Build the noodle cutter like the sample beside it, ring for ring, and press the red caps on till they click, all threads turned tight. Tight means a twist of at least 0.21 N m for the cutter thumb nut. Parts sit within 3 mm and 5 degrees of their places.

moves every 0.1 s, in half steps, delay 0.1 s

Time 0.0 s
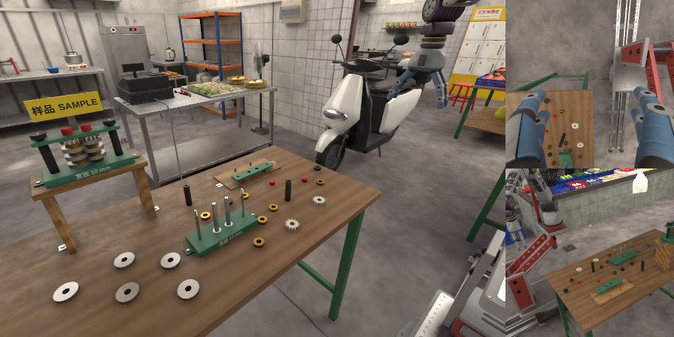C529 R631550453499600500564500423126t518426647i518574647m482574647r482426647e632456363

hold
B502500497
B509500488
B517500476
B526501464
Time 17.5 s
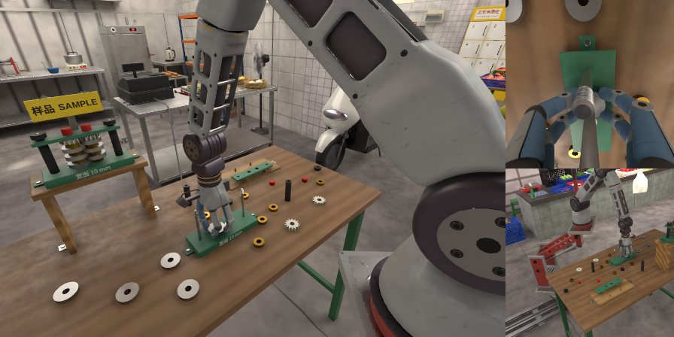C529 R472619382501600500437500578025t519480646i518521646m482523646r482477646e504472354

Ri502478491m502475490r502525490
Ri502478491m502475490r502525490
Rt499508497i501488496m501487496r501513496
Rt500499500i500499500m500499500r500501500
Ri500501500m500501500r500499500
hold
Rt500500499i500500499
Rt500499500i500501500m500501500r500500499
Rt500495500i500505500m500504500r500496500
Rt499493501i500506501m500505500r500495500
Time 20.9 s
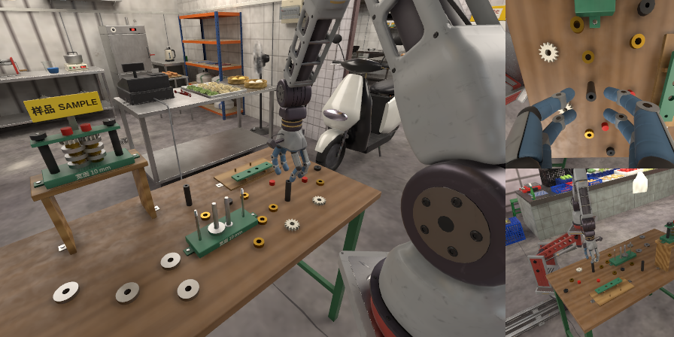C529 R528599423500600499436501577042t519471646i518529647m482529647r482471646e544462368

R578532559502498499500
R580536558
R580538558
R577540558
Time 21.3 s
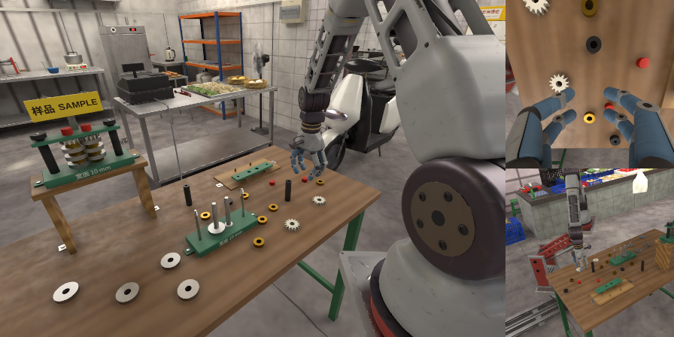C529 R547607438501600500436501577042t519471646i518529647m482529647r482471646e553470379

R571540552
R563540548
R549532536
R531522522
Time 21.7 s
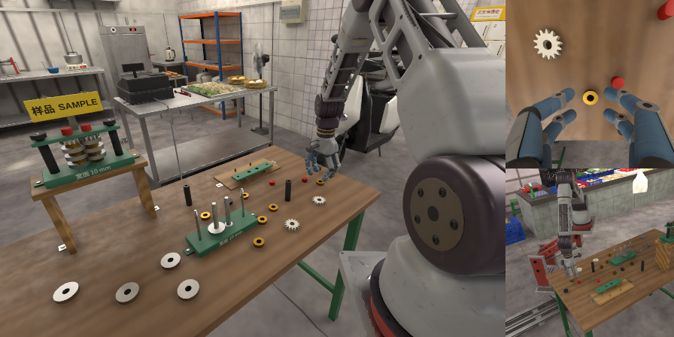C529 R562616449501600500436501577042t519471646i518529647m482529647r482471646e562480388

R514512512
R506506505
hold
hold
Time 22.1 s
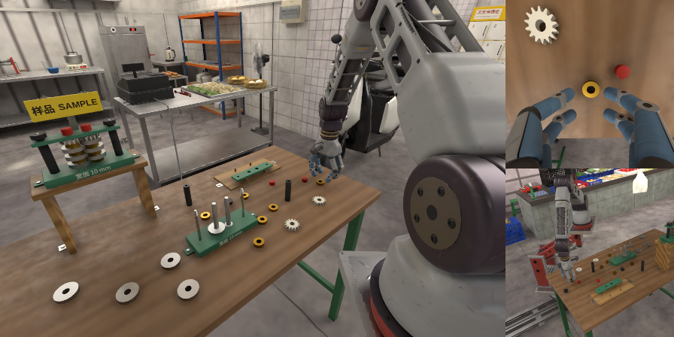C529 R565618451501600500436501577042t519471646i518529647m482529647r482471646e565483391

hold
hold
R500516503
R499530506
R498530504
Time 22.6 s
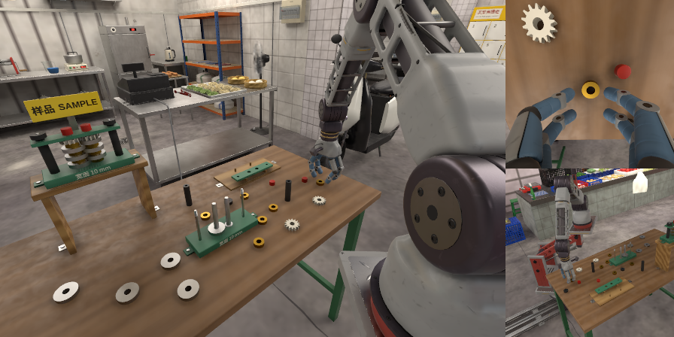C529 R565621452501600500436501577042t519471646i518529647m482529647r482471646e565484391

R498520501
R500510500
hold
hold
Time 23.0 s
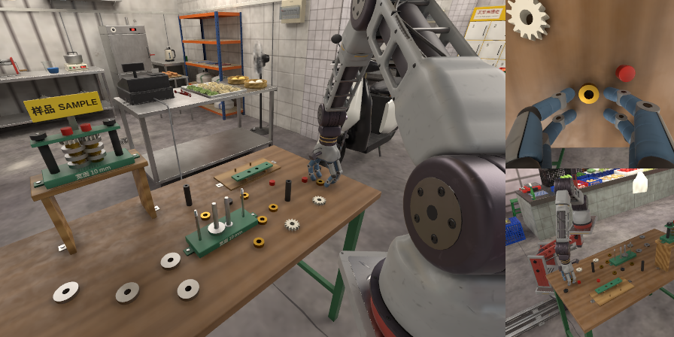C529 R565624452501600500436500577042t519471646i518529646m482529647r482471646e565487393

Rt500501500i500499500m500498500r500501500
Rt500505500i500495500m500495500r500505500
Rt500508500i500492500m500491500r500508500
Rt500510500i500489500m500495500r500510500
Rt500505500i500495500m500495500r500505500
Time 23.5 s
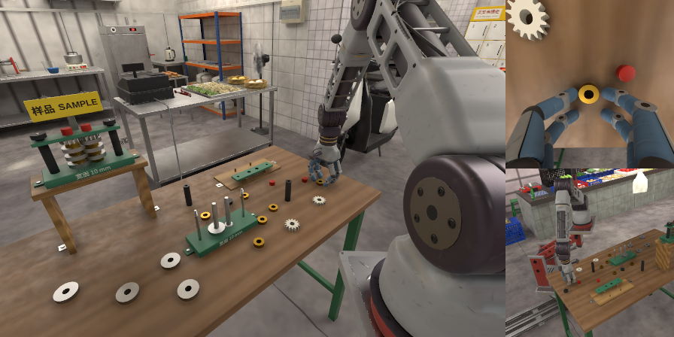C529 R565624452501600500436500577031t519477646i518524646m482523647r482476646e565487393

Rt500501500i500499500m500495500r500505500
Rt500504498i500493498m500493498r500505498
Rt500510496i500485495m500487495r500512495
R500500500t500514495i500479493m500483493r500517493
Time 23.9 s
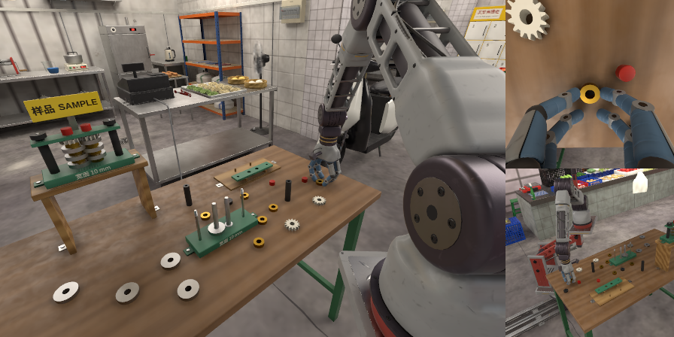C529 R565624452501600500436500577026t519480646i518522646m482516645r482484645e565487393

R498490497i500480493m500488495r500513495
R492474493t500514495i500480493m500493497
R477454482
R459442471
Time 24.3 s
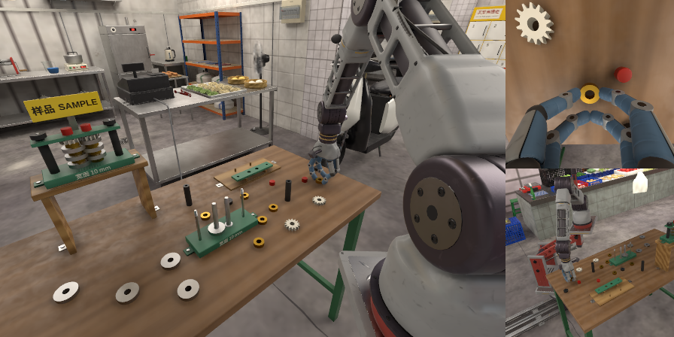C529 R564622451501600500436500577024t519481646i518520646m482506642r482494641e564485392

R443438460
R434442451
R429448448
R426454447
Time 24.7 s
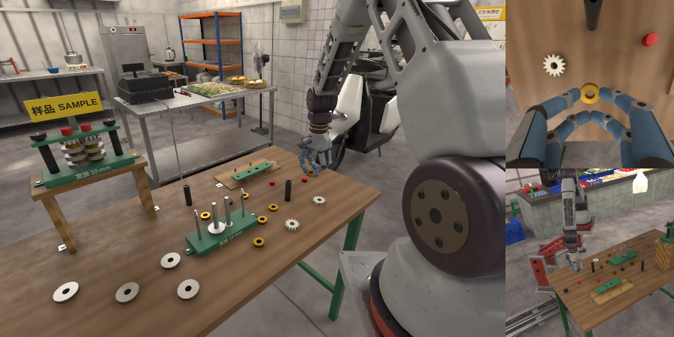C529 R551608441501600501436500576024t519481646i518521646m482506641r482494641e558474383

R424458444
R423462442
R423464442t500513496m500496499r500504499
R423468442
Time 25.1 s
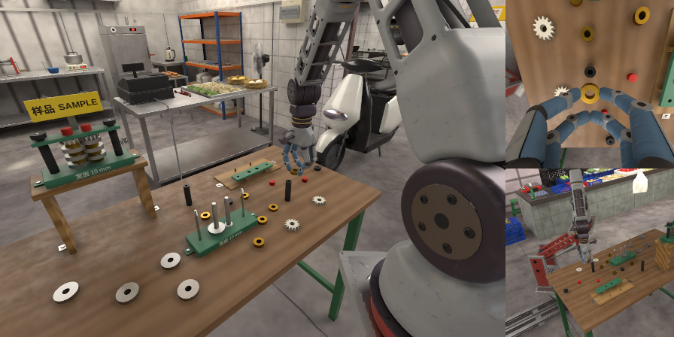C529 R535599429501600500436500577024t519481646i518521646m482506642r482494641e549464372

R423470442
R421472444t500512495i500483494m500497499r500503499
R420474442t500511496i500485495m500499499r500501499
R419478440t500510496i500487496m500501500r500499500
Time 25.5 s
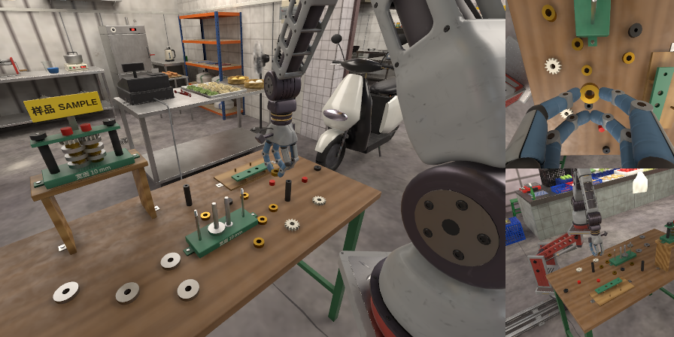C529 R517592417501600501436500577024t519481647i518520646m482507642r482494642e541458362

R421482439t500509497
R419486440i500487496r500499501
R419490440
R420496442
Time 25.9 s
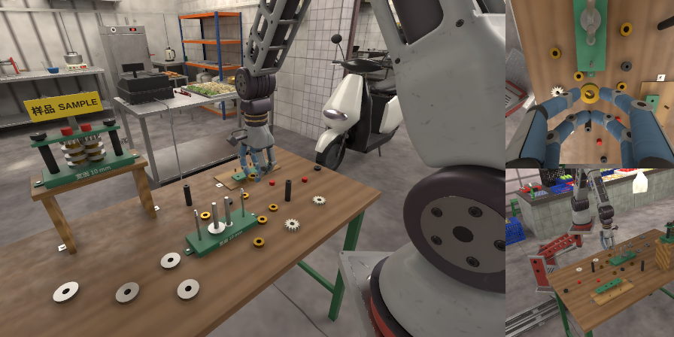C529 R500588403501600500436501577024t519481647i518521646m482508642r482492643e534454353

R428506446
R440514455
R460516470
R478514484
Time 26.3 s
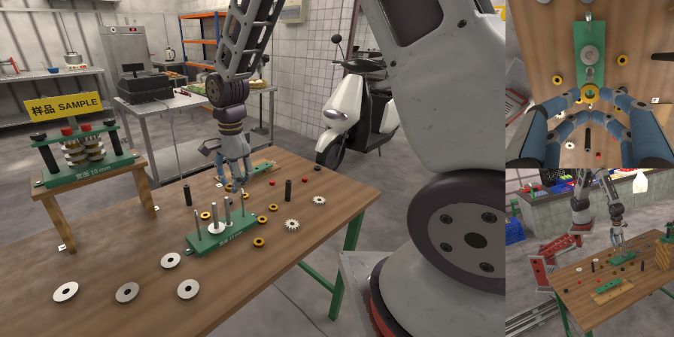C529 R487590393502600500436501577024t519481647i518521646m482508642r482492643e526455347

R491508494
hold
R500500500i500488496m500501501
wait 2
R500508500
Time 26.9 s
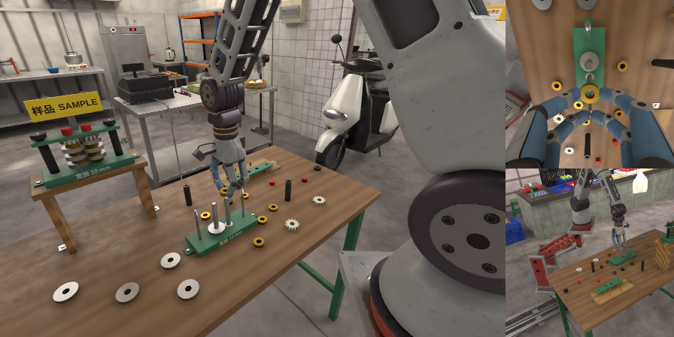C529 R483592391501600500436501577024t519481647i518521646m482509643r482492643e523456347

R499516498t500508497r500499500
R499518498
R500516500
R500520500t500509497
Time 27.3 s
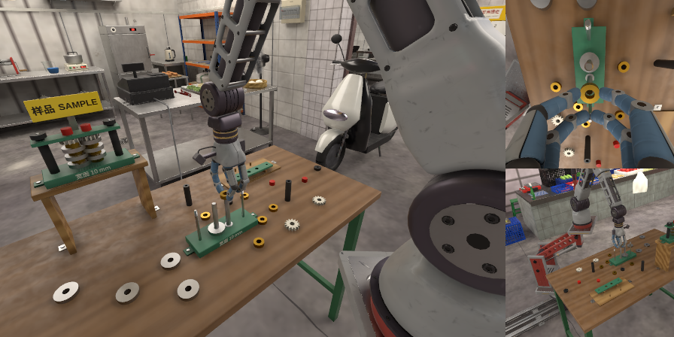C529 R483594391501600500436501577025t519481647i518521646m482509643r482491643e522457349

R500526500i500487496m500499499r500501499
R500538500t500510497
R500552500
R500558500i500486496m500499500r500501500
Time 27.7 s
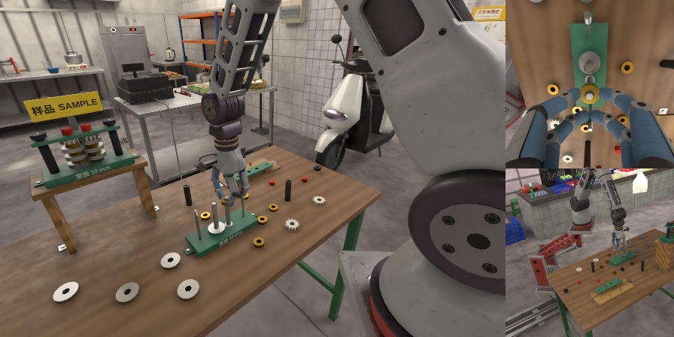C529 R484599391501600500436501577024t519480647i518521646m482508643r482492643e519460352

R498558501
R500558500501500502500
R499556498i500488496m500501500r500499500
R499536498t500509497i500489497r500498501
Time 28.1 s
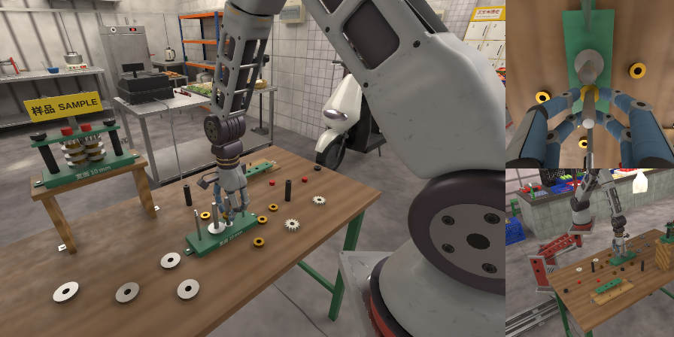C529 R484613391501600500436501577024t519480647i518520647m482508643r482492642e514468358

R500518500t500508497i500490497m500502501
Rm500502501r500498501
Rm500502501
hold
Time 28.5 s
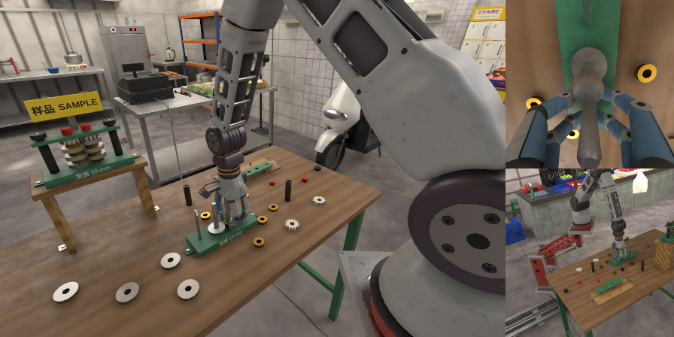C529 R484619391501600500436500577025t519480647i518521647m482509643r482491643e511471360

Ri500489496m500500499r500501500
Rt500506498i500491498m500499500r500501500
Rt500502499i500497499r500501500
Rt500499500i500501500m500501500r500499500
Rr500498500
Rt500499500i500501500m500502500
Ri500501500m500502501r500498500
Rt500497500i500503500m500504501r500496501
Rt500494500i500506500m500511502r500489502
